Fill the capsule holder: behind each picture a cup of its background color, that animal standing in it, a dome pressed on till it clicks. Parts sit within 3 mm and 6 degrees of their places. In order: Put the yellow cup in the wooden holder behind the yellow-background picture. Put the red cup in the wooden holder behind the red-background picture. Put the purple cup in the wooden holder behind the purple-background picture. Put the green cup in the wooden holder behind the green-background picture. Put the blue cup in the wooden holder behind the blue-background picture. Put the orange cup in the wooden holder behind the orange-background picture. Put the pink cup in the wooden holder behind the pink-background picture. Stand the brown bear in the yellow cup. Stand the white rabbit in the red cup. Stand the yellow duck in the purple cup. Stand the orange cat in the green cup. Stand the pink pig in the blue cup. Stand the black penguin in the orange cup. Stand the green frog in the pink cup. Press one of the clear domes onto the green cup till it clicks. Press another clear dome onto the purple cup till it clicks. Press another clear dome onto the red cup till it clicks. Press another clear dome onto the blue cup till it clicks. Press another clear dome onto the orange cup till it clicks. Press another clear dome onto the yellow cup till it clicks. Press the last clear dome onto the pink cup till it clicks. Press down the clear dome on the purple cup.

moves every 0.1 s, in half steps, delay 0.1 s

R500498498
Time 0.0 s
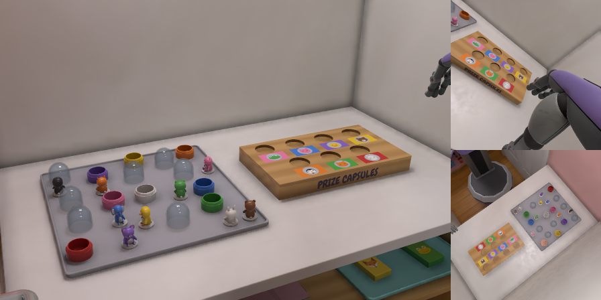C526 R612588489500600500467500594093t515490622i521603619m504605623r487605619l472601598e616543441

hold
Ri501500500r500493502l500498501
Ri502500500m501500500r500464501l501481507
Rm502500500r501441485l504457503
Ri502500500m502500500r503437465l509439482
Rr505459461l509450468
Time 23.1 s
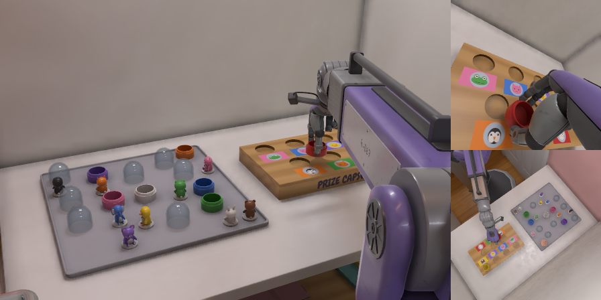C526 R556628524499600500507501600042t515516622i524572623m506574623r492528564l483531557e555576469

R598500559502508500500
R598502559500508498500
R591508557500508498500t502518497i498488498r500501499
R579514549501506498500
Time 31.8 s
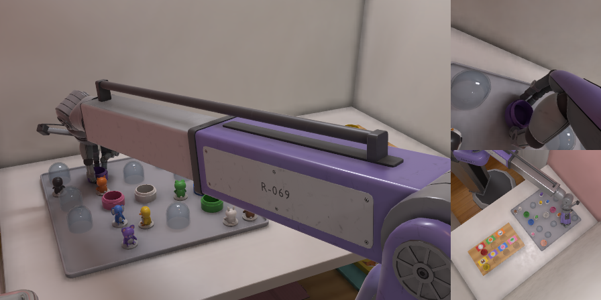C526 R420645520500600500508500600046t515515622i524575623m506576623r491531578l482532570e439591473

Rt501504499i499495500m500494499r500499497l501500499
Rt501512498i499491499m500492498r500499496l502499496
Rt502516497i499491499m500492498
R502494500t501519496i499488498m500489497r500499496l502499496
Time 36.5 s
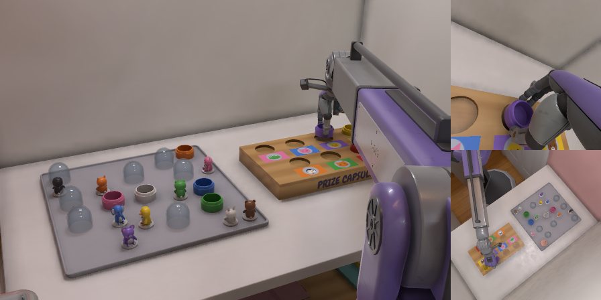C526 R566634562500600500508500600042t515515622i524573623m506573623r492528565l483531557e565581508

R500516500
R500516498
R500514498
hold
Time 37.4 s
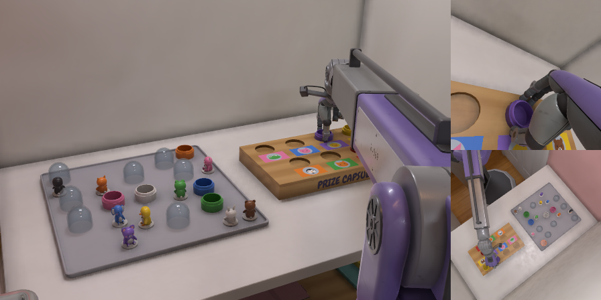C526 R566638562500600500509500600043t515515622i524573623m506573623r492528565l483531557e565585509

R498498499500506500500r499500500
R500498498500506500500t500500499i500501500m500501500r500500499
R500498498500506500500t500499500i500501500m500501500r500500499
R500494498t500495500i500505500m500506500r501500500l500500501
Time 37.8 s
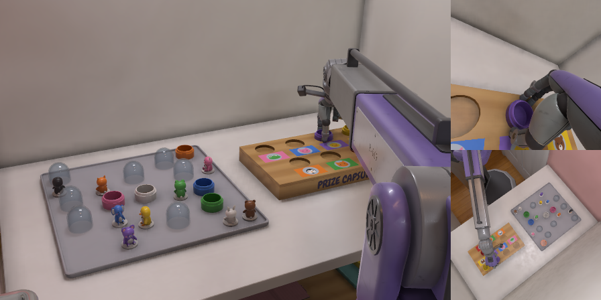C526 R566638562500600500514500599046t515513622i524574623m506574623r492528566l483531557e564585509

R498488499t500492500i500511500m500513500r500500504l500500502
R492470492t500491500i499513500m500514500r499502509l499500509
R481456480500502500500t500491500i499513499m500513500r499502508l500500506
R459456456500506500500t500491500i500511498m500510499r499502508l500501509
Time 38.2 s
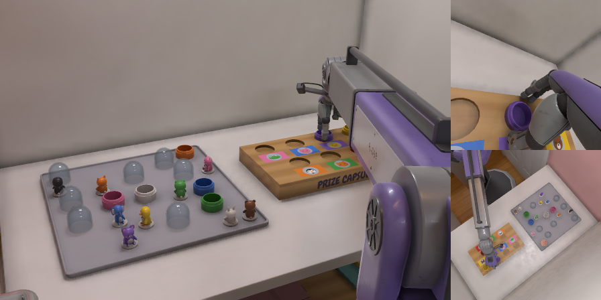C526 R565635562500600500515500599064t515506622i524584623m506585623r492529569l483531559e564583508

R438466438500508500500m500507500r500501503l500501506
R425480425500508500500t500497500i500505499r500501503l500501506
R422492420500508500500t500501500m500502500l500501502
R419500418500508500500l500501502
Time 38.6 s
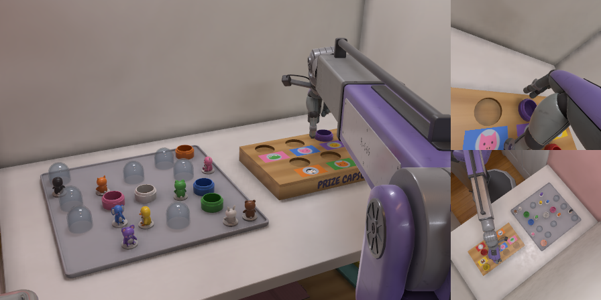C526 R554629551500600500520500598082t515498622i524595622m506595623r491531577l482531568e553577497

R422502420500508500500t500501500l500501502
R420502420498508500500
R420500420498508500500
R422500420498508500500
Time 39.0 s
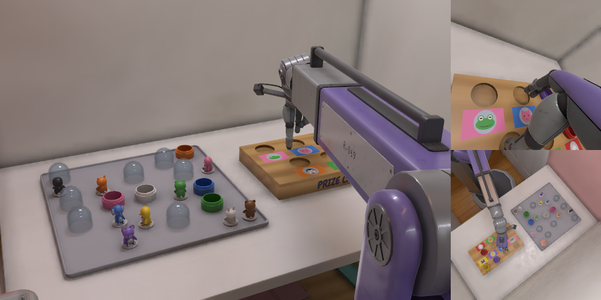C526 R538629534500600501526499597082t515499622i524596621m506596623r491531578l482532570e538577481

R422500422500508500500l500500501
R422502422500508500500
R422502420498508500500
R422500420498508500500
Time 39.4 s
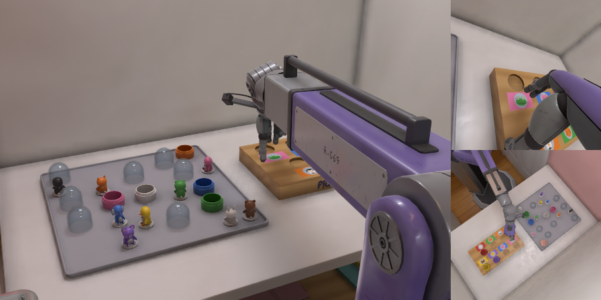C526 R522629518500600501531499595082t515499622i524596621m506596623r491531578l482532570e523577466

R420500420498508500500
R422502422498508500500
R422504422498508500500
R428504429498508500500
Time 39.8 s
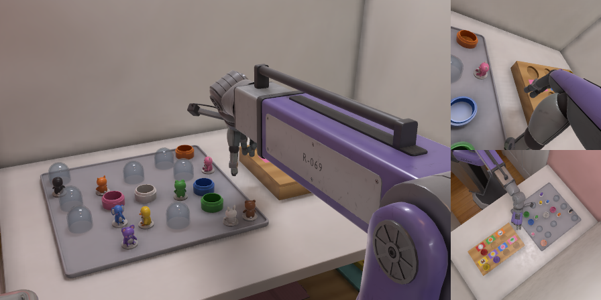C526 R506630502500600501537499593082t515499622i524596621m506596623r491531578l482532570e509577451

R435506435498506500500
R454510453498504500500
R472512470
R487508489
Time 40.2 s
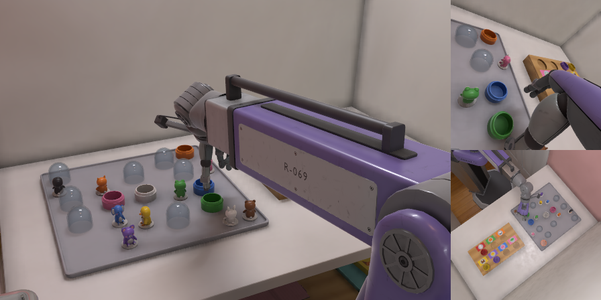C526 R493631489500600500541499591082t515499622i524596621m506596623r491531578l482532570e498579441

hold
R500498500
hold
R502498500500502500500
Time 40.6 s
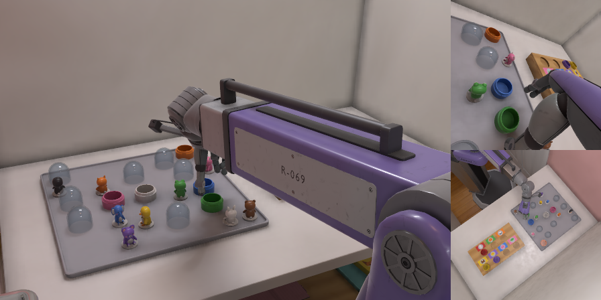C526 R491632487500600500541500591082t515499622i524596621m506596623r491531578l482532570e496579439

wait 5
R502500500
hold
hold
hold
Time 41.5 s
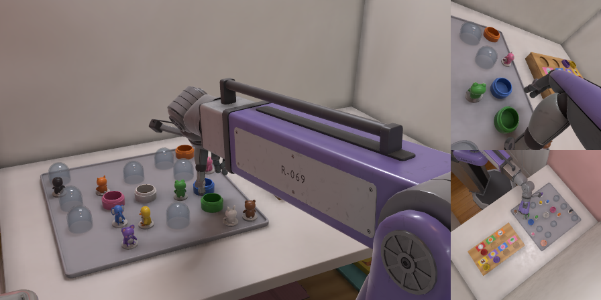C526 R491632487500600500542500591082t515499622i524596621m506596623r491531578l482532570e496579440

R502520501t500503500i500497501m500496500
R500542502t500507500i500493501m500493500
R500554502t500510500i500490501m500490500
R500550500t500511500i500489501m500489500
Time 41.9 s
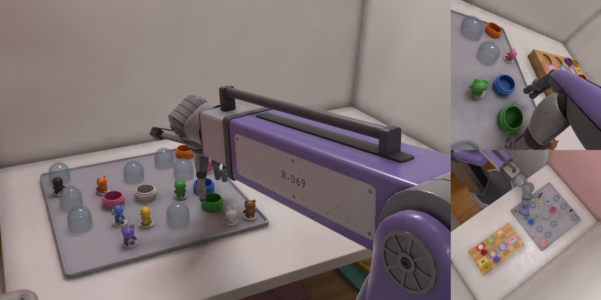C526 R491638488500600500542500591073t515503622i524591622m506591623r491531578l482532570e496583440

R502536500t500509500i500490500m500489500
R502520500t500507500i500489500m500489500
R502508500t500505500i500494500m500493500
R500502500t500505500i500494500m500495500
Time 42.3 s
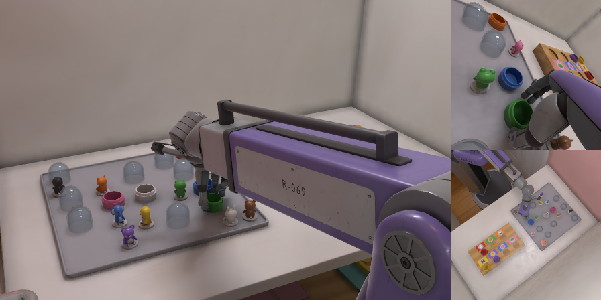C526 R491645488500600500542500591050t515514622i524578623m506578623r491531578l482532570e496589440

Rt500506500i500496500m500496500
Rt500498500i500499500m500498500
Rt501505499i500496500m500495499r500499497l501500498
Rt501513497i499493499m500492498r500499496l501499496
Rt501517496i499492499l502499496
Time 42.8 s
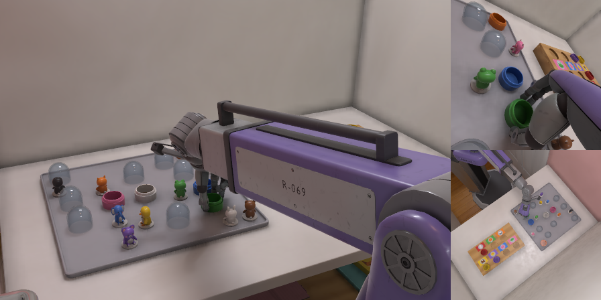C526 R491645488500600500542500591046t515514622i524575623m506575623r491531578l482532570e496590440

R502496500t501518496i499489499m500489497r500499496l502499496
R502484501t501518496r500499496l502500496
R507468504500498502500r500499496l501499496
R524450515500496502500r500499496l501499496
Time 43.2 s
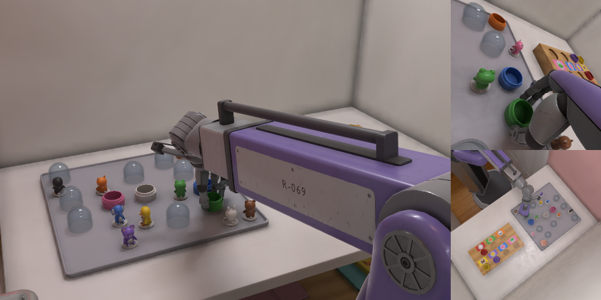C526 R491644488500600500542500591042t515516622i524574623m507574623r492530574l484531564e496589440

R545442526500494500500r500499496l500499496
R569450541500490500500
R586468552500488500500r500499496
R596486558500488500500r500499496l500501499
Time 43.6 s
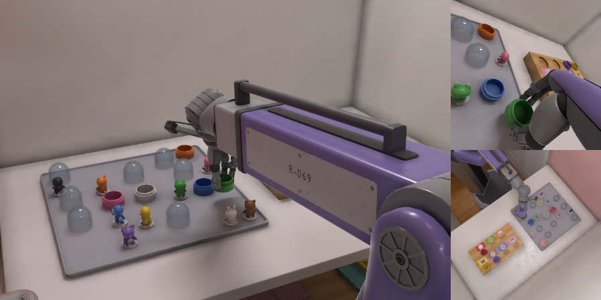C526 R499634493500600500538500592042t515516622i524574623m507573623r492529570l484530559e504580444

R594494558502488500500
R594496558502488500500r500500496l500501499
R594496558502488500500
R596496558502488500500
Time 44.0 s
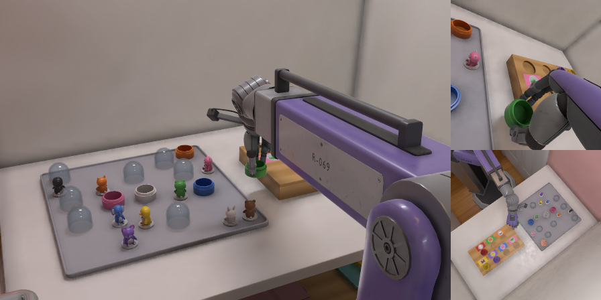C526 R519632505499600500530501595042t515516622i524574623m507573623r492528567l483531558e522579454

R596498558502488500500
R596498558502488500500
R594496558500488498500
R594496558500488498500
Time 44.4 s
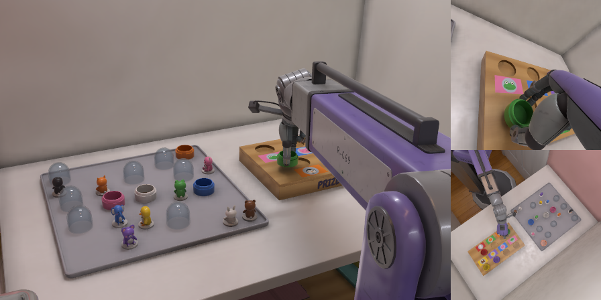C526 R538632517499600500521500598042t515516622i524574623m507573623r492528565l483531557e540579464

R593498556502488500500
R588500551502488500500
R576502546502490500500
R555506534502492500500
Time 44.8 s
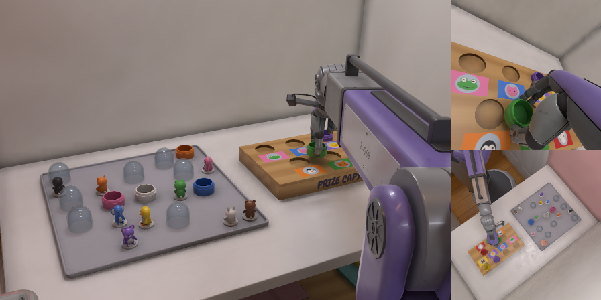C526 R557631529500600500512500599042t515516622i524574623m507573623r492528565l483531557e557579476

R534508521
R514506509
hold
hold
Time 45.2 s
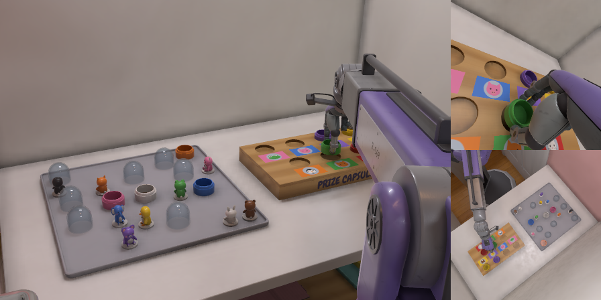C526 R565633534500600500509500600042t515516622i524574623m507573623r492528565l483531557e565580481

hold
R500498498
hold
R498496499
hold
R498498499
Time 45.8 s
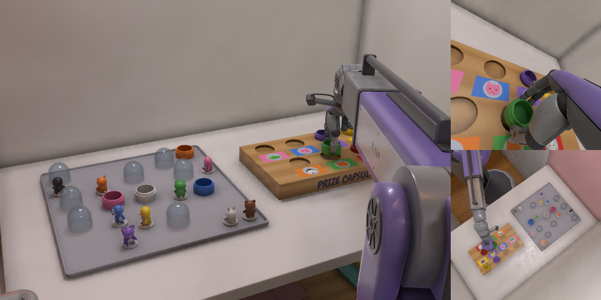C526 R565633534500600500509500600042t515516622i524574623m507573623r492528565l483531557e565580481

hold
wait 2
R501504498
R501510498
R501514498
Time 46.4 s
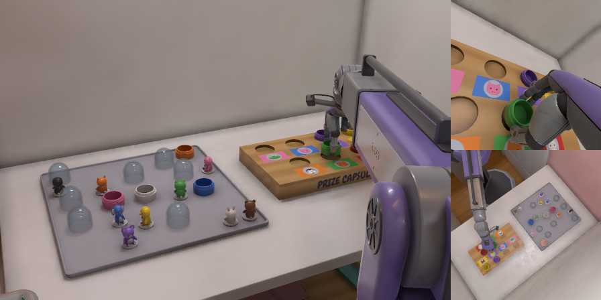C526 R565634534500600500509500600042t515516622i524574623m507573623r492528565l483531557e565581481

R500514500
R500514500
R500514498
hold
